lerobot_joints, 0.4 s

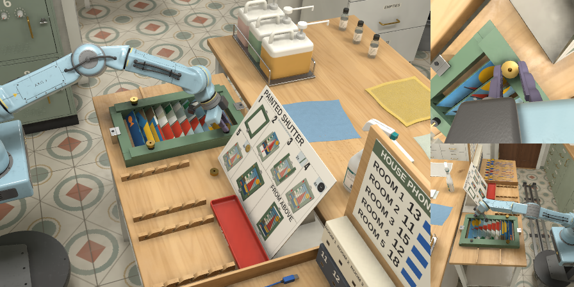R joints -7 67 -41 50 24 48 -7, 835 -143 911, 47 -25 -85, -49 -87 -1, 25. Torso joints 496. Base. Camera 329 -1312 1968, 28 69 -67, 93 -36 2
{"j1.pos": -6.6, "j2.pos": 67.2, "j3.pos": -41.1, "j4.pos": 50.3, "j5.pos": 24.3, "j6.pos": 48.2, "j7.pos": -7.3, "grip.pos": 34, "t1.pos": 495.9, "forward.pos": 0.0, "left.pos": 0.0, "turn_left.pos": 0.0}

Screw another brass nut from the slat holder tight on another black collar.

{"j1.pos": -8.1, "j2.pos": 73.2, "j3.pos": -51.9, "j4.pos": 40.4, "j5.pos": 19.3, "j6.pos": 60.0, "j7.pos": 12.5, "grip.pos": 0, "t1.pos": 496.0, "forward.pos": 0.0, "left.pos": 0.0, "turn_left.pos": 0.0}
